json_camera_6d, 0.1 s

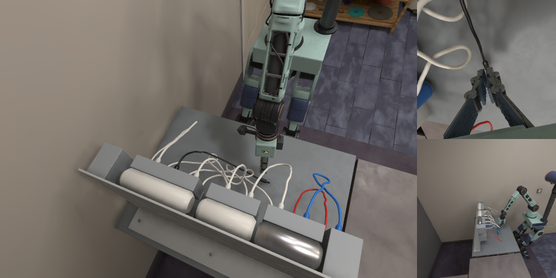R 198 103 893, 11 66 74, 22 -75 63, 3. Base. Camera 948, -14 -47 -87
{"arm": {"position": [0.198, 0.103, 0.893], "rotation": [-0.969, -0.094, 0.227, 0.219, -0.746, 0.628], "gripper": 0.003}, "base": [0.000, 0.000, 0.000]}

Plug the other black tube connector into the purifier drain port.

{"arm": {"position": [0.199, 0.115, 0.907], "rotation": [-0.970, -0.085, 0.230, 0.215, -0.744, 0.633], "gripper": 0.007}, "base": [0.000, 0.000, 0.000]}
